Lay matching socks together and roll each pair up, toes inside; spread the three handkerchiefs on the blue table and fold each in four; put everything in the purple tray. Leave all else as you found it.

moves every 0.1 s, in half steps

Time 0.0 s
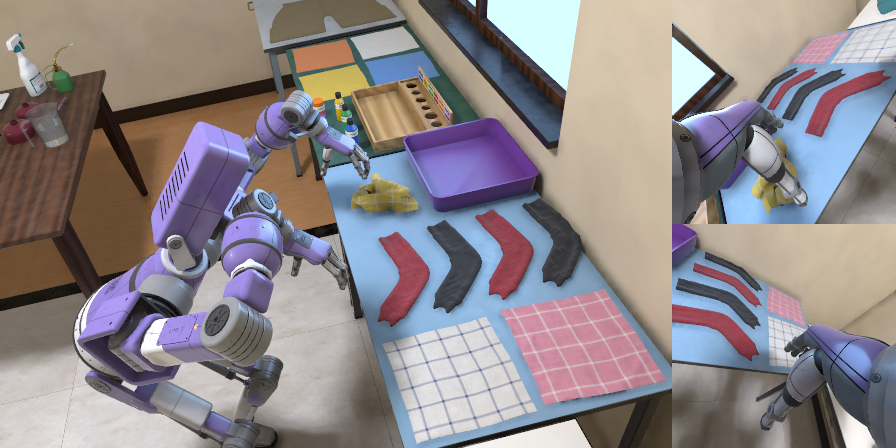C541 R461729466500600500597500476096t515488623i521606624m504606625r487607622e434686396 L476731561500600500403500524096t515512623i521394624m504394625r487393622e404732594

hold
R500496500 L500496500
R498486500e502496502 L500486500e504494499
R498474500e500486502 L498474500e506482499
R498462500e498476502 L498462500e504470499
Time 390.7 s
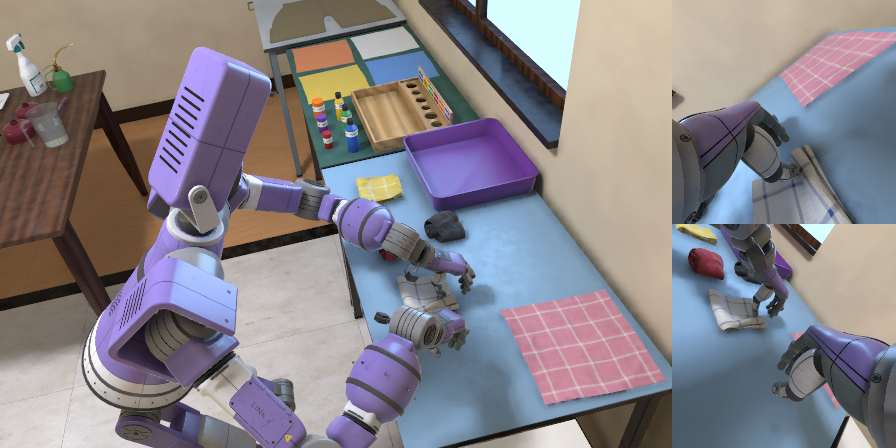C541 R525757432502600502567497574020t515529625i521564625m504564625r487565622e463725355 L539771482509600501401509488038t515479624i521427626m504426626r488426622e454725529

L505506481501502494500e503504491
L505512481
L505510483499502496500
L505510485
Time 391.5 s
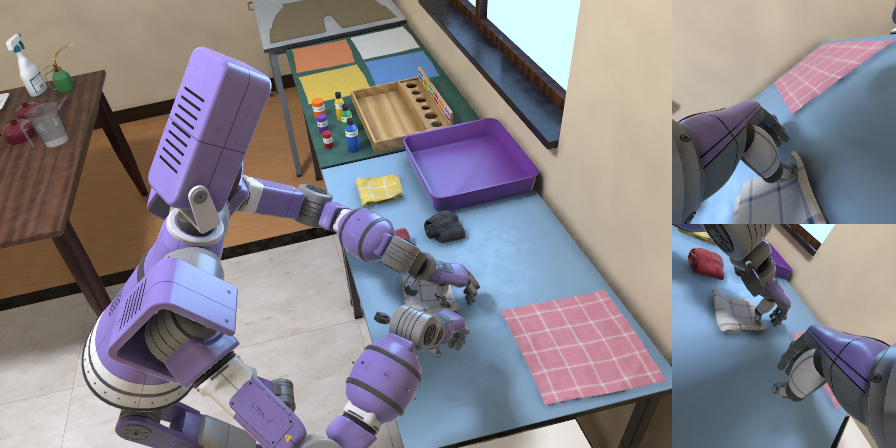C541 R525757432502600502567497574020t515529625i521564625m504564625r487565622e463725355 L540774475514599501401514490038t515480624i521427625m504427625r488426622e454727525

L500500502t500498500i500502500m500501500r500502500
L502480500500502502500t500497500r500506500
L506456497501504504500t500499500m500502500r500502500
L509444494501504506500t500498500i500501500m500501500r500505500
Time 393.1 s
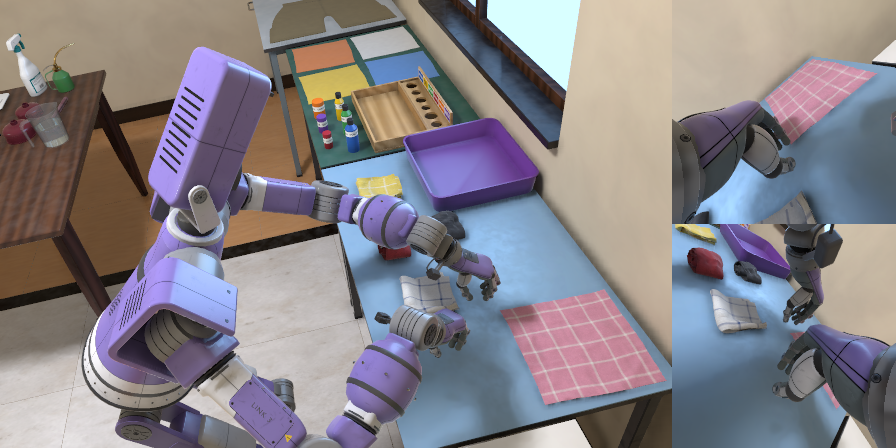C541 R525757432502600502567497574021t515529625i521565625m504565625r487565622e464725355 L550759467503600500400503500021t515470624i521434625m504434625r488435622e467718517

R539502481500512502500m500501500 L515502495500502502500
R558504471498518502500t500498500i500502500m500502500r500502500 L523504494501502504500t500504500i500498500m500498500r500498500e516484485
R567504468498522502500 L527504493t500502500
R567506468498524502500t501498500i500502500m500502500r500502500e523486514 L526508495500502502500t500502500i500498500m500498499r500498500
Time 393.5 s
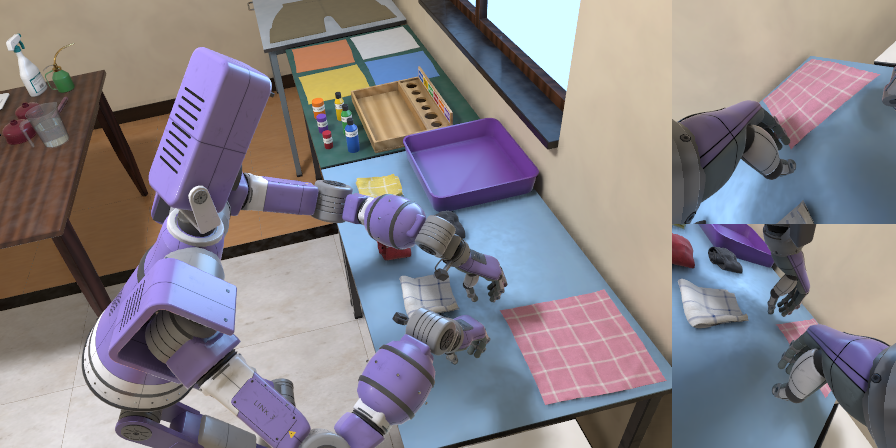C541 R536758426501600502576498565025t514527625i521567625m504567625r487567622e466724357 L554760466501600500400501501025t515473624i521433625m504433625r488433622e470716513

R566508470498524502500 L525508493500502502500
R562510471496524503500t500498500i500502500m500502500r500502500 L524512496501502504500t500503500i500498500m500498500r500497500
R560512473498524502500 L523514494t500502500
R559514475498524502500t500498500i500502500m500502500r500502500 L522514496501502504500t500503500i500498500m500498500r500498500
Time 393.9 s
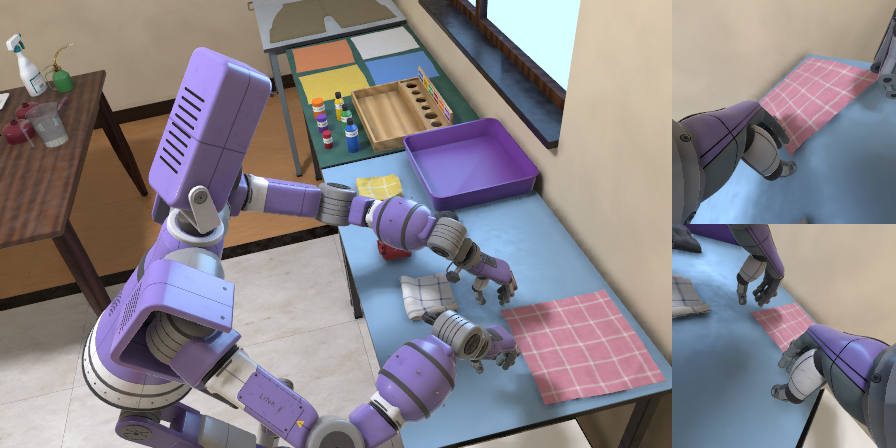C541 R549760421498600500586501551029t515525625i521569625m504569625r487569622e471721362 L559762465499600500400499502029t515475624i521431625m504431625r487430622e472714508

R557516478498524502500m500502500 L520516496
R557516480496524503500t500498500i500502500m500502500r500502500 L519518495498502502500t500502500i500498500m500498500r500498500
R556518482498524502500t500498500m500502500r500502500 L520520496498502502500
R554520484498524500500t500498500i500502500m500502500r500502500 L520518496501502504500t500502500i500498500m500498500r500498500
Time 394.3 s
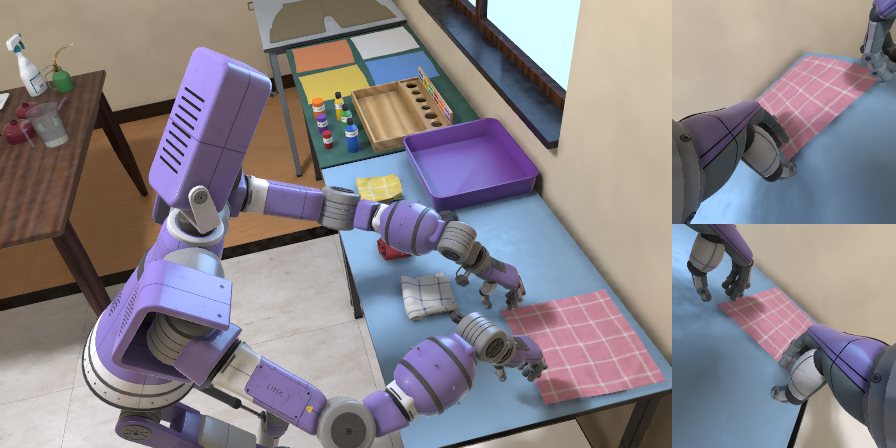C541 R561763416496600500593504536033t515523624i521571625m504571625r487572622e476719369 L563766464497600500400497504033t515477624i521429625m504429625r487428622e474713502

R550524485498524500500t500498500 L518520497
R549524487498520500500 L515522495
R545534490498516500500 L512528498500500500500
R541540493498512500500 L512528498
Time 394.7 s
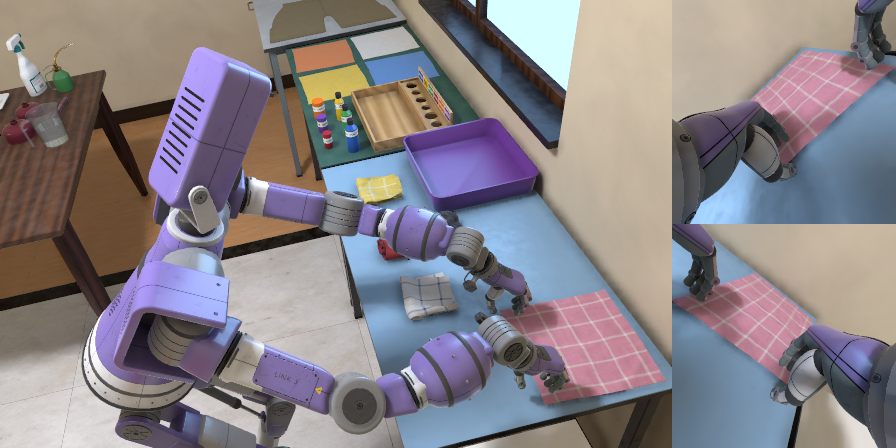C541 R571769414494600500597506522036t515521624i521572625m504573625r487573622e481716379 L566771464495600500400495504036t514479624i521428625m504428625r487427622e476711495

R530538495498510498500 L508524499
R518524497500506498500 L506516499
R508512499
R504504499
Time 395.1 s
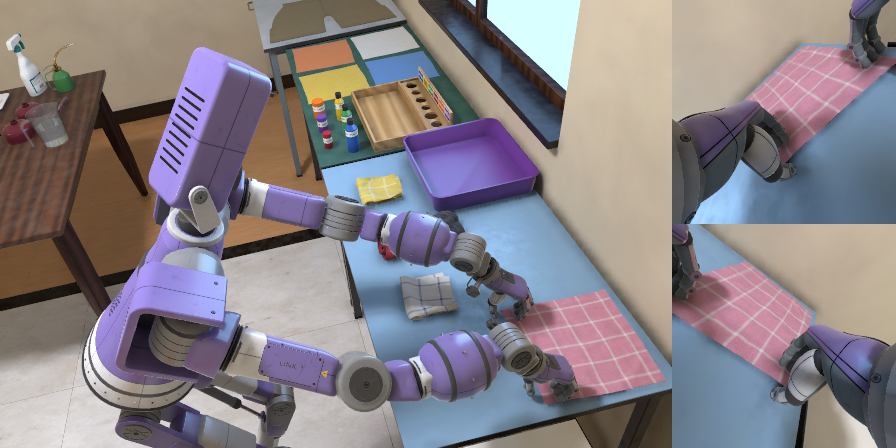C541 R575774413494600500598506517036t515521624i521572625m504573625r487573622e484714386 L567775463495600500400495504036t514479624i521428625m504428625r487427622e477710490

hold
hold
L500502500
R500506500 L500506500
R500510500 L500512500
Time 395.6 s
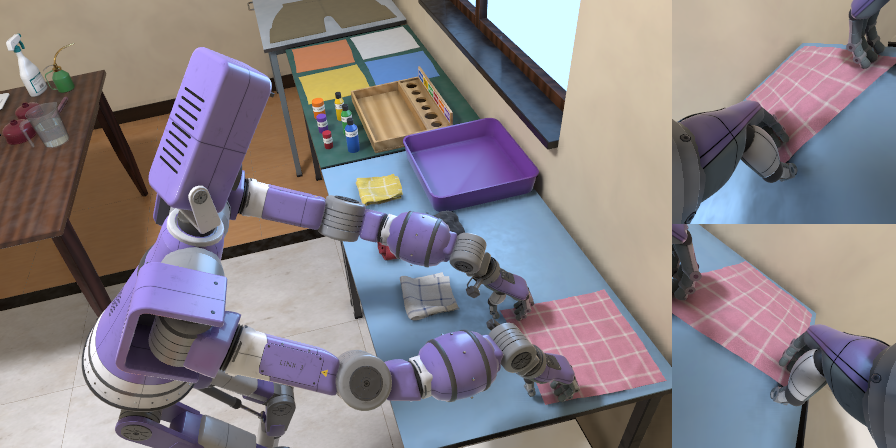C541 R575775413495600499598505517036t515521624i521572625m504573625r487573622e484713387 L568775463495600500400495504036t514479624i521428625m504428625r487427622e477710490

R500512500 L500514500
R500510500 L500512500
L498512500i500499501
L498510500m500499501
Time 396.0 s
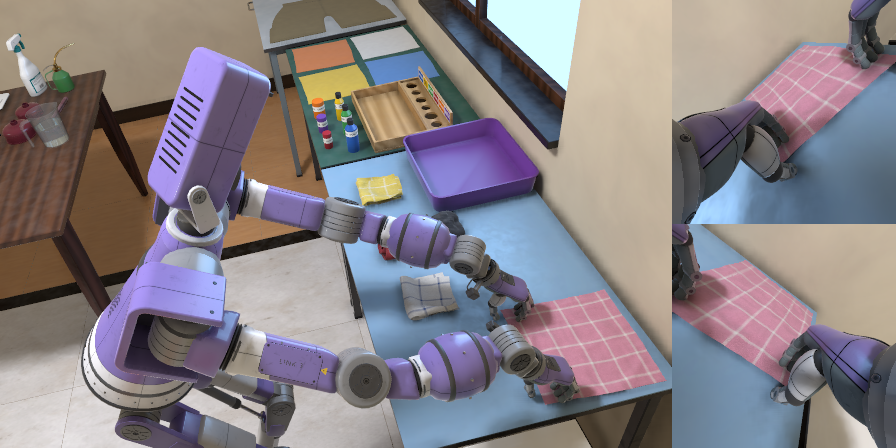C541 R575776413496600500598504517036t515521624i521572625m504572625r487573622e484713388 L568776463496600500400496504035t514479624i521429625m504428625r487427622e477710488

R496508499 L494508501
R489508498 L490508500501498504500
R481508495498500502500 L481510497i500498501m500499501
R472508493 L471510495501498504500
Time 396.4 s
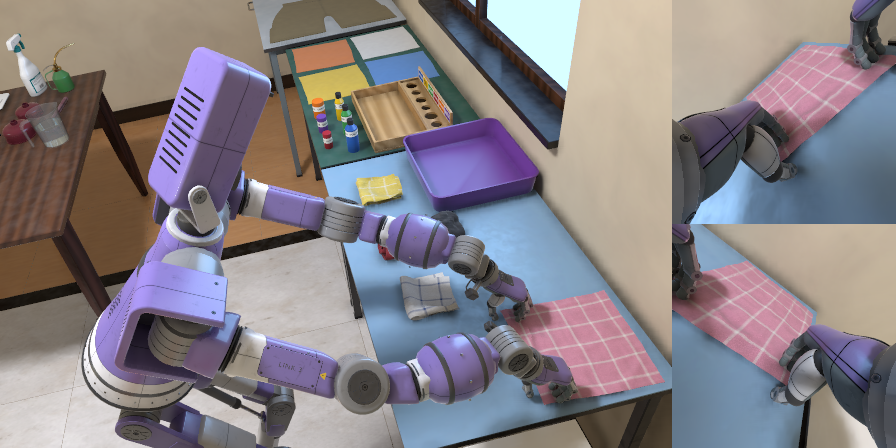C541 R574776413496600499598504517036t515521624i521572625m504572625r487573622e482716385 L567776463496600500400496503037t514479624i521427626m504427625r487427622e476712491

R466508492m501501501 L462510494
R462508493i500500501 L458510493501496504500i501501500
R460508491 L458510493
R460510491 L456510494i501502499m500500499
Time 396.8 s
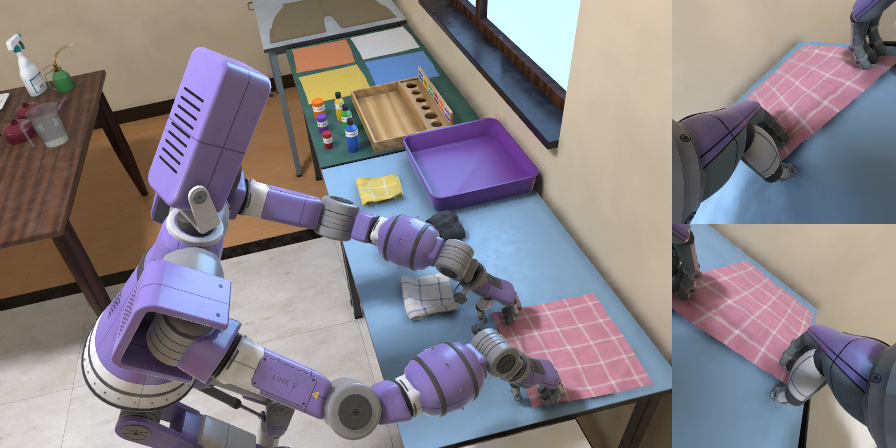C541 R567776411496600499598504517037t515521624i521573626m505573626r487573622e477721376 L559776461496600500400496502037t514479624i521426626m504427626r487427622e472717499

R457510489 L456510494501498504500
R458510491m499500500 L458508493500496502500
R458510491 L458508493i500501500
R460510491498498502500 L458508493501498504500
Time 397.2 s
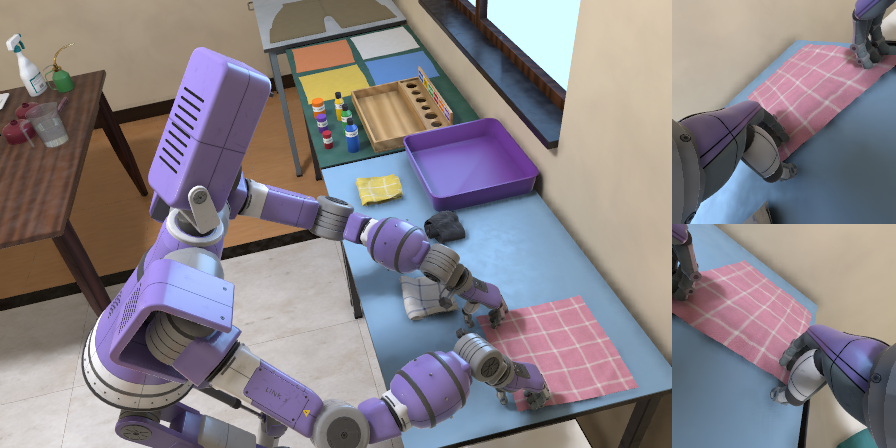C541 R559776410496600499598504517037t515521624i521573626m504573626r487573622e472725369 L551776460496600500400496500037t514479624i522427625m504427625r487427622e468722505

R460508491i500499499 L458508493501498504500m500501500
R458508491 L458508493501496504500
R458508491501500504500i500499499 L458510493i499500500
R460508491 L458510493500498502500
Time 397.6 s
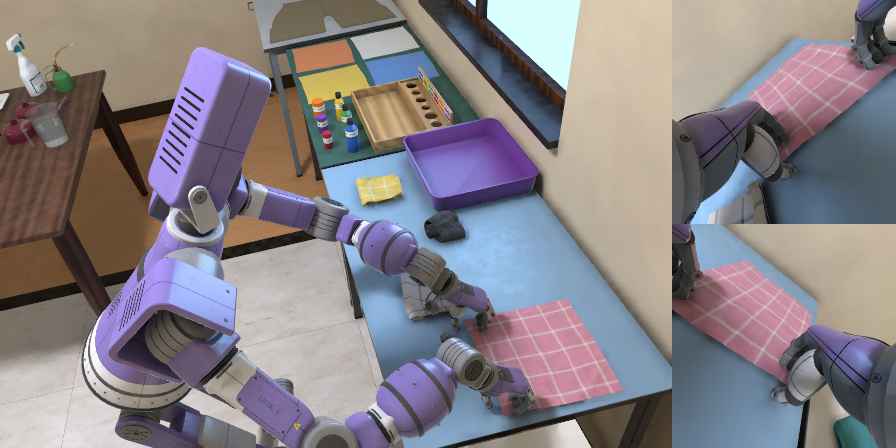C541 R552776408496600499598504518036t515521624i521572625m504573625r487573622e467727363 L543776458496600500400496498036t514479624i521428625m504428625r487427622e465725508

R462508491 L458508493500498502500m500500501
R460508491 L458508491501496504500
R458508491 L458508491501496504500i500501501
R458508491i500500501 L458510491
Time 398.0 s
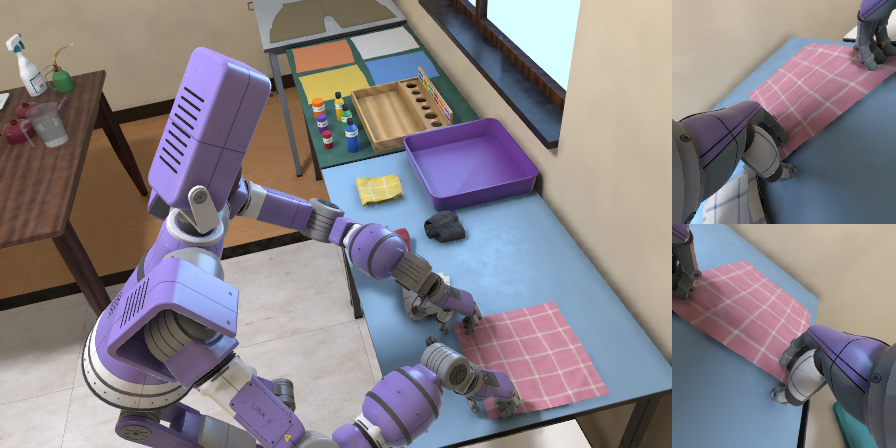C541 R544776406496600499598504518036t515521624i521572625m504573625r487573622e461729357 L536776456496600500400496496036t514479624i520427625m504428625r487427622e461728511

R460508491 L458510493501498504500
R460508491 L456510494501498504500i501501500
R460510491498498502500 L456510494501496504500m501500500
R460510491 L458510493
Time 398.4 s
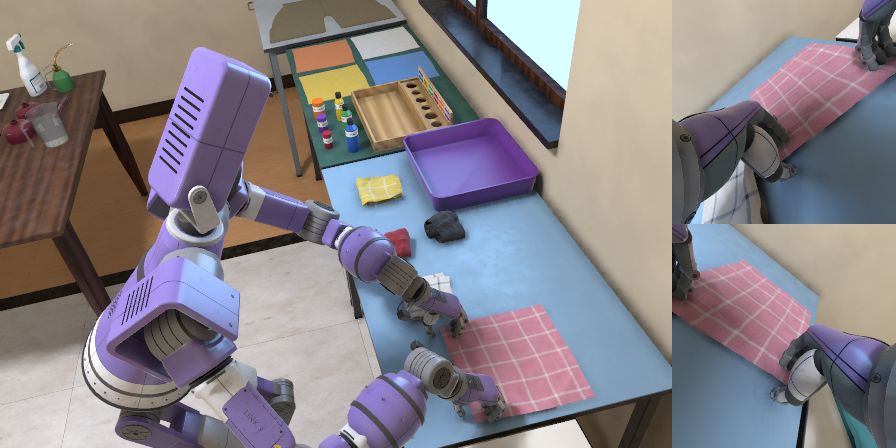C541 R537776405497600499598504518037t515521624i521573626m504573625r487573622e456730352 L529776454496600499400496494036t514479624i521428626m504428626r487427622e458731513

R458508491 L458510491
R458508491m501499500 L458508491501498504500
R460508491 L458508493501496504500
R460508491 L458508493m499500500
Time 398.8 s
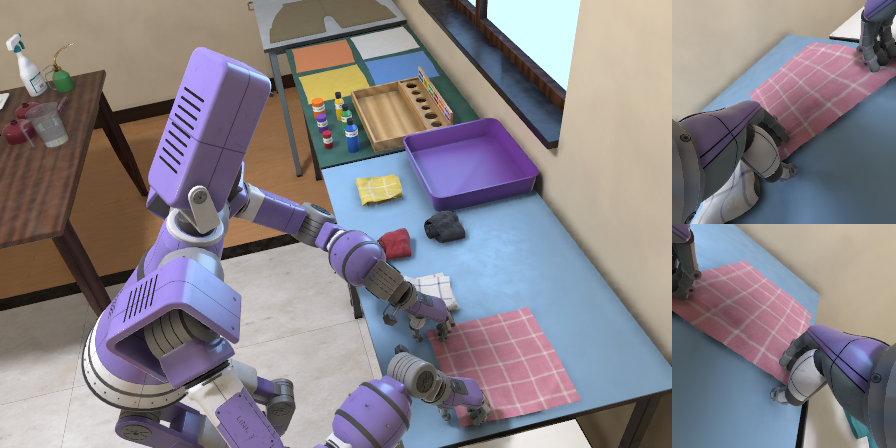C541 R530776403497600499598503519037t515521624i521573626m504573625r487573622e451730348 L521776453496600499400496492036t514479624i521428626m505428625r487427622e455734514

R460508491 L458508493500498502500
R458508491501498504500i500499499 L458508493500498502500
R458508491m499500500 L458508493500496502500i499500499
R458508491 L458508491m500499500
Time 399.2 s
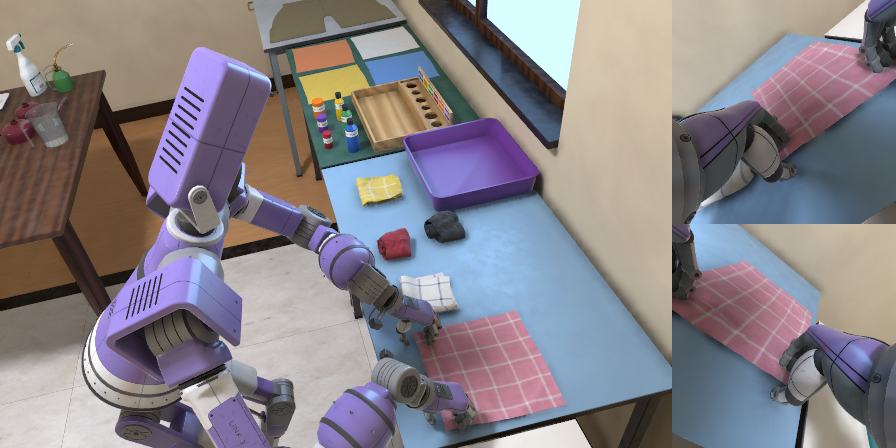C541 R521776401496600499598504520036t515521624i521572625m505572625r487573622e446729343 L512776451496600499401496490036t514479624i521428625m504428625r487427622e451736514

R460506491 L458508491503498504500i500499500
R460506493 L458508493503498504500
R460506493 L456508492501496504500
R460506493i500500501 L458508491
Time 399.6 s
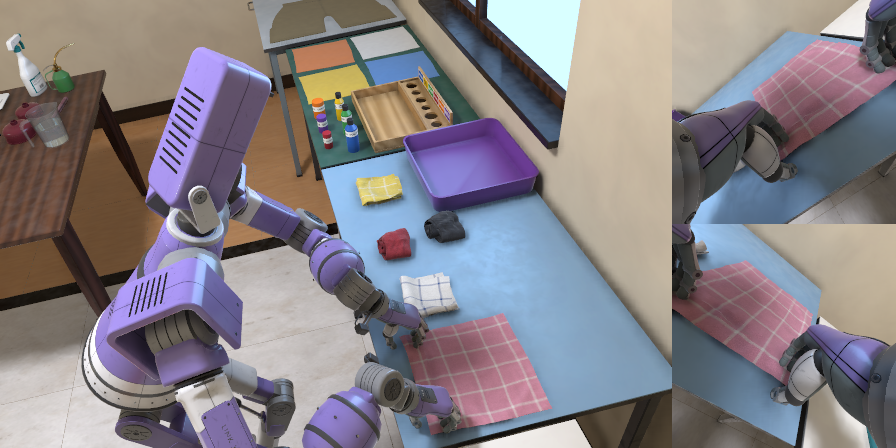C541 R513776400496600499598504520036t515521624i521572625m504572625r487573622e441728339 L504776449496600499401496488037t514479624i521427625m504427625r487427622e448739514

R464506492m500501501 L460508493500498502500
R468506493 L466508494500498502500
R475508494 L475508496m500501501
R483508497 L483508497i500501500
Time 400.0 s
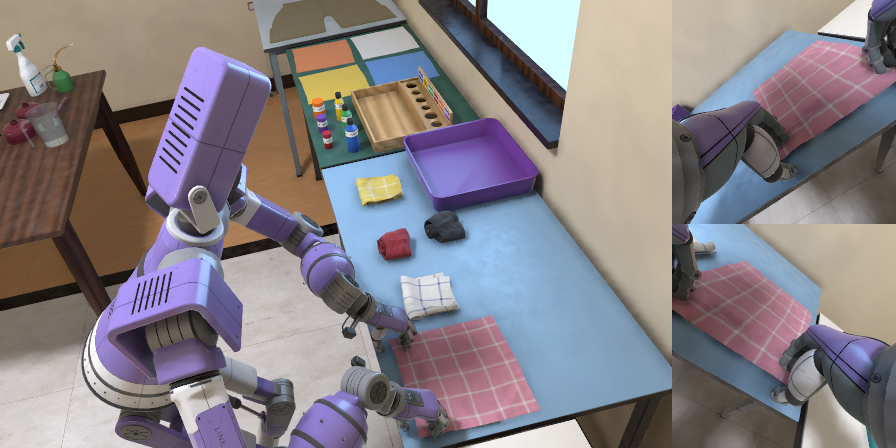C541 R507776399497600499598504520036t515521624i521573626m504573625r487573622e437726336 L498776448496600499401496487037t514479624i521427625m504427625r487427622e446741513

hold
hold
R496508499 L496508501
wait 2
R498510498 L496512501
R498512498i500500499m501500500 L498514500m500499501
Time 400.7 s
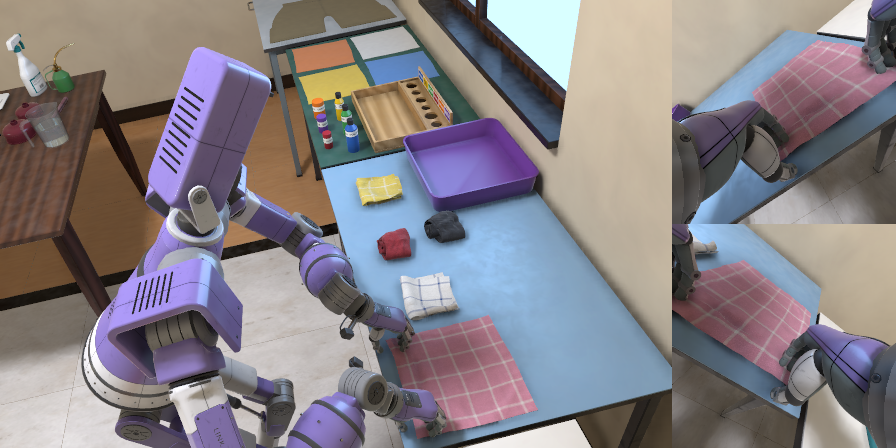C541 R507776398497600499598504520036t515521624i521572626m504572625r487573622e436726335 L497776447496600499401496487036t514479624i521428625m504428625r487427622e445741513

L498512500
R496510499 L496510501i499500501
R491508497m500501501 L492508499501498504500m500498501
R485506497499498504500 L486508499
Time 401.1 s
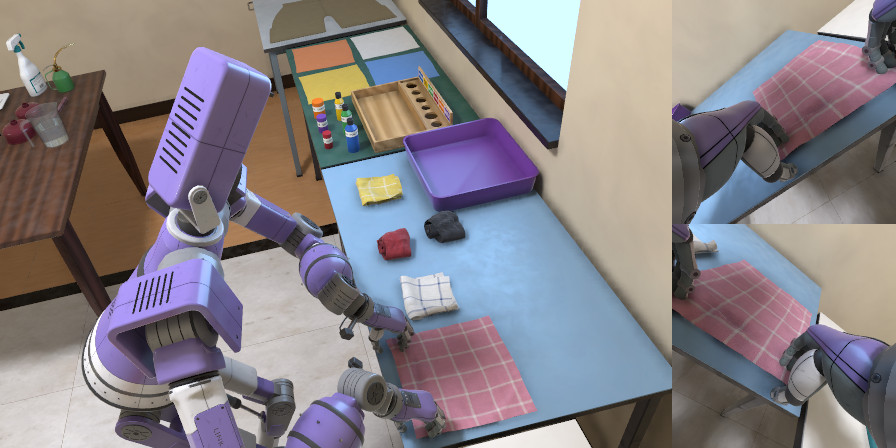C541 R506776398496600499598504520036t515521624i521573625m505572625r487573622e436726335 L497776447496600499401496486036t514479624i520427626m504427626r487427622e445741513

R481504497i500500501 L481506497m500498500
R481504497m500502501 L479506498501498504500i500501500
R483504495500500502500 L481504497i501501500
R481504495500500500500m499501501r500501500 L481504497502498500500i501500500
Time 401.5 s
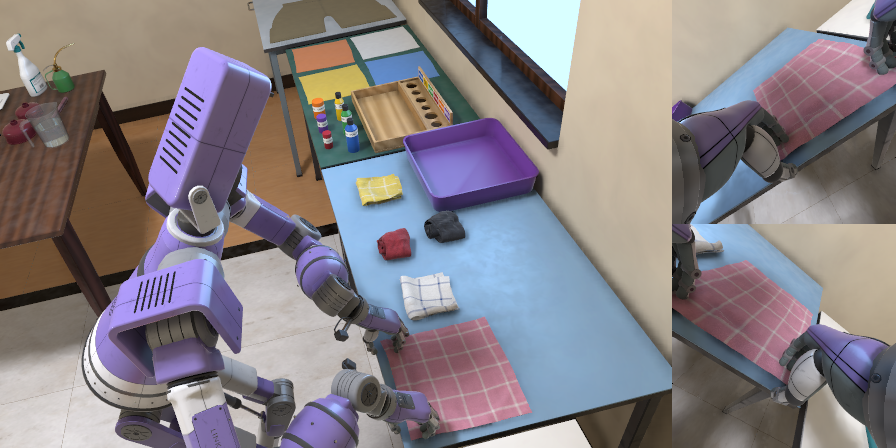C541 R503776398496600499598504521037t515521624i521573626m504573625r487573622e434724334 L494776447496600499401495485037t514479624i520427626m504426626r487427622e444742512

R483504495501500494500 L483504497503500493500
R485506497503500485500t500499500 L483506497503500485500m500501500r500499500
R485506497505500481500 L486506499503500481500t501501500i500500499
R485506497505500481500i500501500m500501500 L486506499505500481500
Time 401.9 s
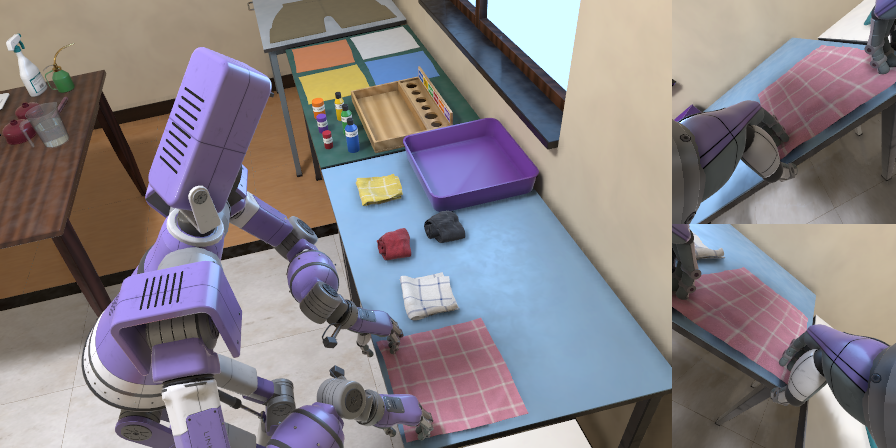C541 R500776397507600501598493521038t515520624i521573626m503574626r487574622e428723331 L491776446506600501401507485037t515479624i521427625m504426626r487426622e441744513

R485506497505500481500 L486506499505500481500
R485506497504500479500r500501500 L485508497502500479500t500501500i500499500m500499500
R484506499504500477500m501500499 L485510497502500477500
R484506499504500477500t500499500 L485512497504500475500r500499500
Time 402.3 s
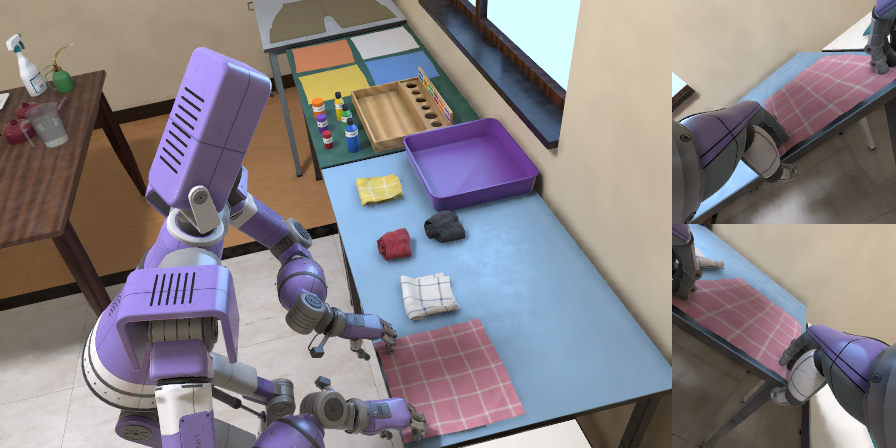C541 R498777396522597504595478520039t515520624i521574626m504575625r487574622e420722329 L489778445522597504404522485039t515480624i521427625m504425626r487426622e438745513

R483508497506500475500 L483512497504500475500i500499500
R485510497506500475500i500501500 L484510499504500475500t500501500
R485514497506500475500 L484508499504500475500
R485514497504500475500 L486508499504500477500
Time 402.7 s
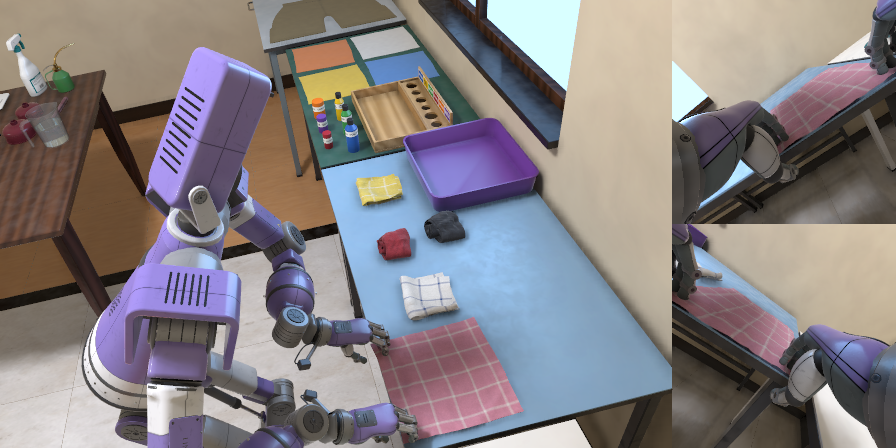C541 R495779396539592508590460519040t515520624i521575626m505575625r487575622e409725331 L486779445539592507409540486041t515481624i521426625m504425626r487425622e433747514

R487512496504500479500 L487508498502500479500m500501499
R489510498503500483500t500499500m499499500r500501500 L491506497503500483500i500499500
R492508499503500485500 L493506497503500485500
R492506499503500485500 L494506499501500486500
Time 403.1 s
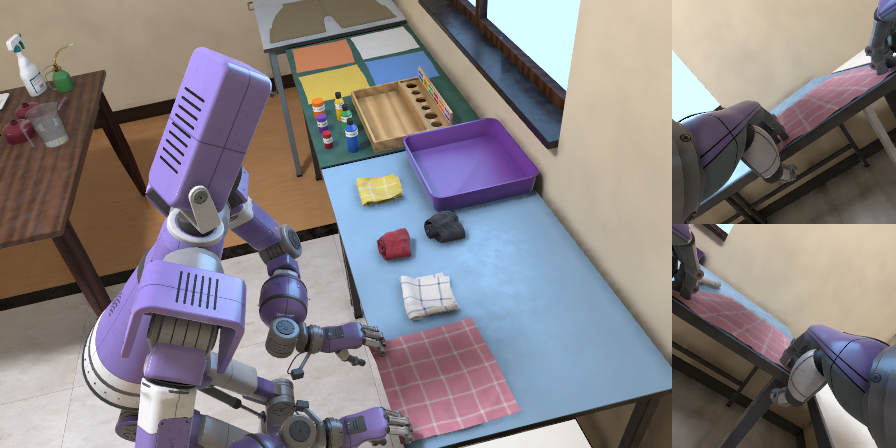C541 R494780396550586511584448518042t514519624i521576626m504576625r487575622e397729336 L484780445551586509415551487041t515481624i521425625m504426625r487425622e431749513

R493506497502502487500 L492506499501500486500
R495508497502502487500 L494506499502500487500
Ri500499499 L496504499501500492500m500500501
R498504500m500498500 Lm500500501
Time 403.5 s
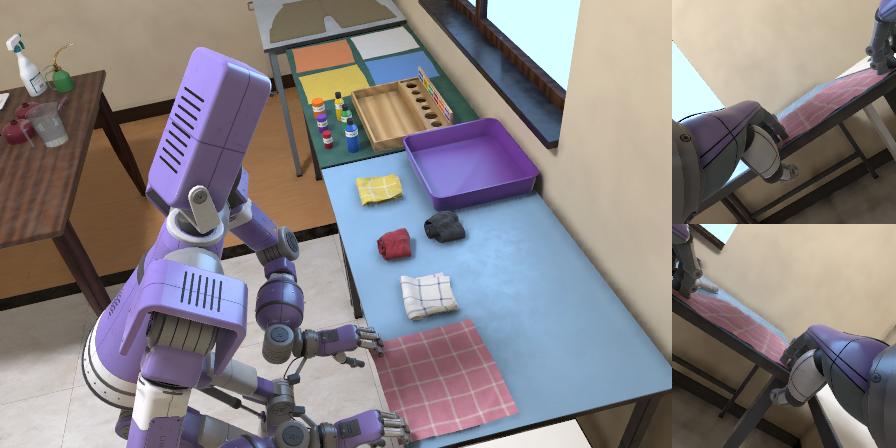C541 R493781395556582512580442517042t514519624i521576625m504576625r487576622e389733343 L484781445557582509419558488041t515481624i521425625m504425625r487425622e429749512

hold
Ri500498500
R502502500m501496500
R502494500502500500500 L502494500
R504488501502500498500 L504488501502500498500
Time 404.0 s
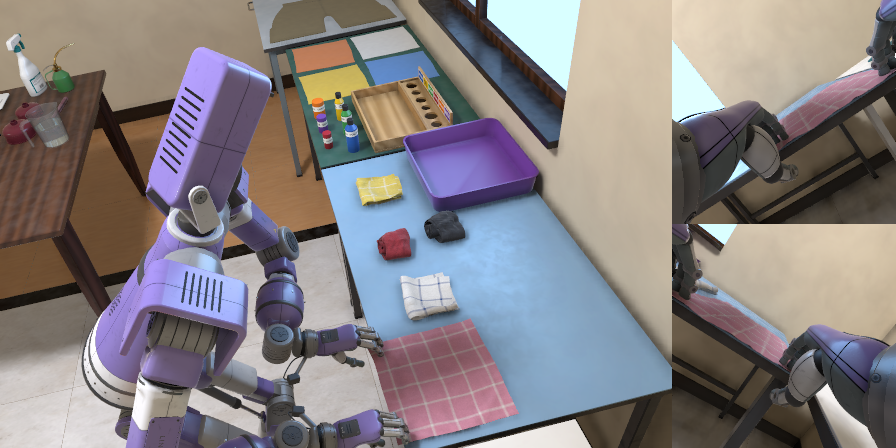C541 R493780395557581512580442517040t514519624i521574625m504574626r487576622e388732343 L484780444557582509419558488041t515481624i521425625m504425626r487425622e429749512

R511490502 L509488503
R517494503i500501500m500501500 L513496504
R519498503 L517500503
R519500503m500502500 L515502503
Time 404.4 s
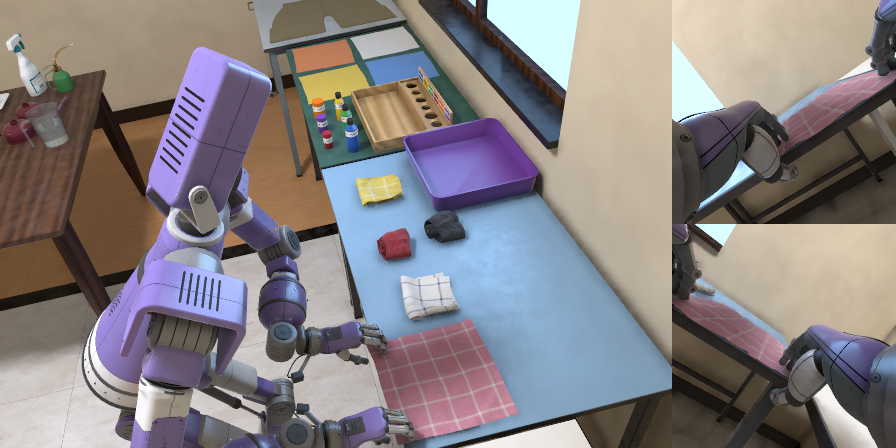C541 R496779396557581512579441517040t514519624i521575625m504574626r487576622e391733343 L486779445558581510420559488041t515481624i521425625m504425626r487425622e430749513

R513504502 L508504501
R504506501 L504506499
R500508500 L500508500
R500508500 L500508500
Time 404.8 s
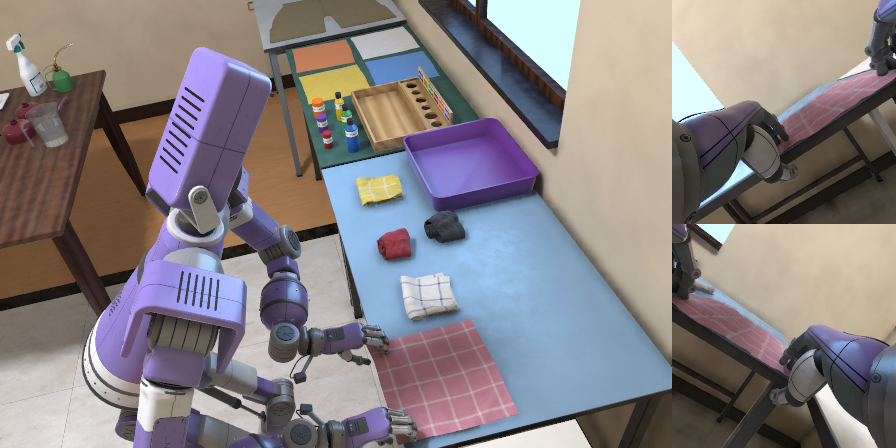C541 R497780396557581512579441517041t514519624i521575625m504575626r487576622e392734343 L487780445558581510420559488041t515481624i521425625m504425626r487425622e430749513

R500506500
L500502500
hold
Rm499500500
R500502500
R500508500 L500506500
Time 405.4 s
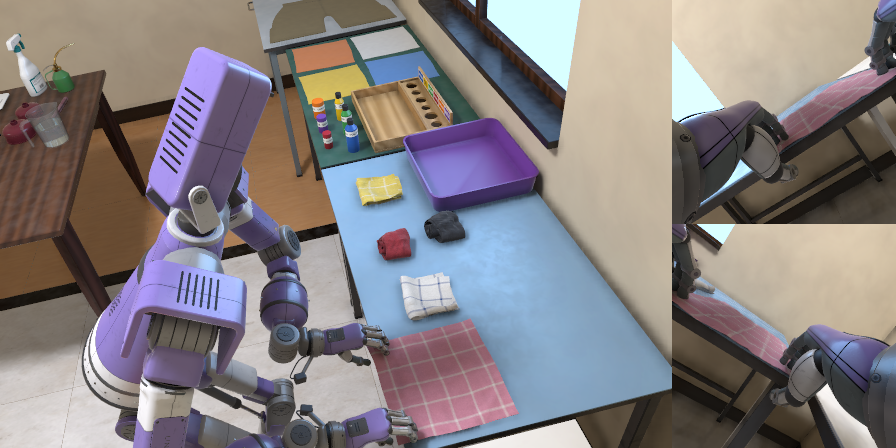C541 R497781396557581512579441517041t514519624i521575625m504576626r487576622e391735344 L487780445558581510420559488041t515481624i521425625m504425626r487425622e430749513

R500512500 L500510500
R500508500m500498500
R500506500 L500506500
Rm500496499 L502504500i500501500
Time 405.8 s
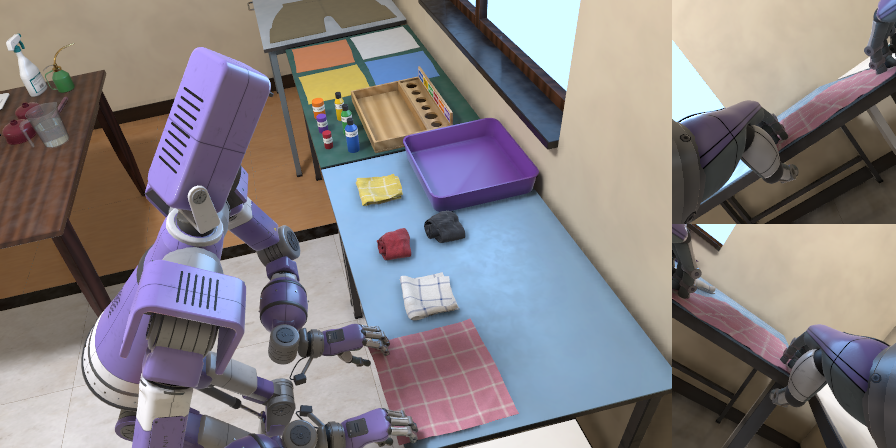C541 R497781396558581512579441517043t514519624i521576625m504578626r487576622e391735345 L487781445559581510420559488042t515481624i521424625m504423626r487425622e430749513

L500504500m500503499
R498506498i500498500m501495499 L498504500
R494504499i500498501 L496504499i500502500m500504499
R491506497 L494504499
